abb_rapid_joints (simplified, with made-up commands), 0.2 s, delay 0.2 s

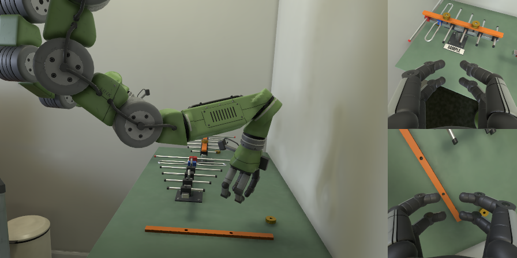R joints 21 -14 53 63 62 -138 17, 441 -295 99, -5 19 -98, 96 28 1, 29, tips 18 -26 130, 18 19 129, -18 19 129, -18 -19 129. L joints 29 -10 55 56 63 -89 60, 608 328 175, 64 -30 -71, -43 -90 0, 26, tips 18 21 147, 18 -21 147, -18 -21 147, -18 21 146. Torso joints 807. Base. Camera -179 -788 444, 66 72 -20, 74 -67 4
T_ROB_R: MoveAbsJ [21.3,-14.3,53.2,62.6,61.9,-137.7,17.2], v10, fine, tool0;
T_ROB_R: g_MoveTo 29.0;
T_ROB_R: Set_thumb [18.4,-26.1,130.2];
T_ROB_R: Set_index [18.4,18.9,129.3];
T_ROB_R: Set_middle [-18.4,19.0,128.9];
T_ROB_R: Set_ring [-18.4,-19.0,128.9];
T_ROB_L: MoveAbsJ [29.5,-10.3,55.3,55.5,62.9,-88.6,59.7], v10, fine, tool0;
T_ROB_L: g_MoveTo 25.9;
T_ROB_L: Set_thumb [18.4,20.8,146.7];
T_ROB_L: Set_index [18.4,-21.1,146.6];
T_ROB_L: Set_middle [-18.4,-21.0,146.5];
T_ROB_L: Set_ring [-18.4,21.4,146.3];
Set_torso [806.5];
Set_base [0.0,0.0,0.0];

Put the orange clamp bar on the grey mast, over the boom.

T_ROB_R: MoveAbsJ [18.4,-17.6,49.1,69.9,54.9,-134.6,5.3], v150, fine, tool0;
T_ROB_R: g_MoveTo 29.9;
T_ROB_R: Set_thumb [18.4,-23.2,130.2];
T_ROB_R: Set_index [18.4,22.9,130.3];
T_ROB_R: Set_middle [-18.4,23.0,129.9];
T_ROB_R: Set_ring [-18.4,-23.0,129.9];
T_ROB_L: g_MoveTo 26.3;
T_ROB_L: Set_thumb [18.4,20.6,146.7];
T_ROB_L: Set_index [18.4,-21.4,146.5];
T_ROB_L: Set_middle [-18.4,-20.7,146.4];
T_ROB_L: Set_ring [-18.4,21.5,146.2];
Set_base [0.0,0.1,0.0];
